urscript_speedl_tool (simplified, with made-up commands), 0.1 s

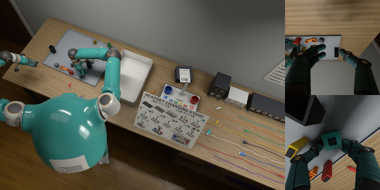R -382 1470 847, 1 100 -1, 38 -1 -93, 50, tips 0 -34 146, 12 33 147, -12 32 147. L -681 1336 844, 25 87 44, -87 0 49, 34, tips 0 26 145, 12 -25 146, -12 -25 147. Base. Camera 1492, 5 91 42, 100 -6 0

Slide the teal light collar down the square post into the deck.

right: speedl(in_tool([0.000, 0.000, 0.000, 0.00, 0.00, 0.00]), a=5)
right: rq_move(190)
right: set_thumb([0.000, 0.010, 0.004])
right: set_index([0.000, -0.013, 0.001])
right: set_middle([0.000, -0.016, 0.000])
left: speedl(in_tool([0.000, 0.000, 0.000, 0.00, 0.00, 0.00]), a=5)
left: rq_move(181)
left: set_thumb([0.000, 0.000, 0.000])
left: set_index([0.000, 0.000, 0.000])
left: set_middle([0.000, 0.000, 0.000])
set_base([0.000, 0.000, 0.00])
